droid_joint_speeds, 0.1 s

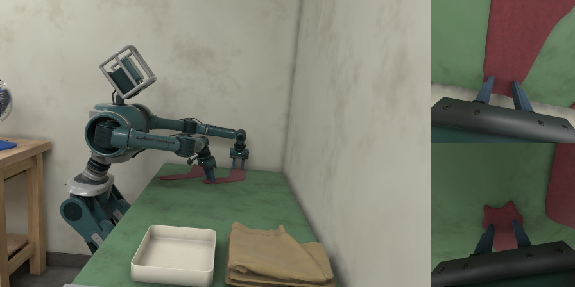R joints 83 -10 -97 73 -111 70 -127, 458 180 19, 28 20 -94, -57 82 0, 38. L joints 80 36 -83 40 72 -85 94, 609 438 17, 0 20 -98, -100 1 0, 38. Torso joints 296. Base. Camera 500 -1544 551, -2 98 -20, 100 3 7

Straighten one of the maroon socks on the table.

[-0.02, -0.02, -0.01, -0.05, 0.00, -0.02, -0.03, 0.65, -0.02, -0.05, 0.00, -0.10, 0.00, 0.05, -0.09, 0.65, 0.000, 0.000, 0.000, 0.00]
